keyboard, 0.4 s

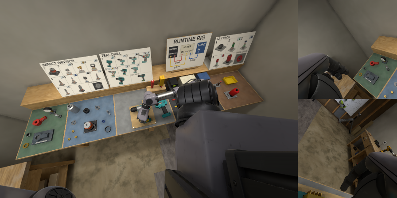R -49 808 228, -23 97 -6, -16 -10 -98, 7, tips 15 31 124, 22 62 126, 5 43 74, -11 40 65, -27 38 59. L -451 225 42, 0 100 0, 99 0 -12, 96, tips 15 12 123, 26 -105 124, 5 -106 125, -16 -106 122, -40 -102 103. Base. Head -83 62. Camera 1723, 0 89 46, 100 0 0

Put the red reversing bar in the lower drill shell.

R> r3 ring 0 0 1
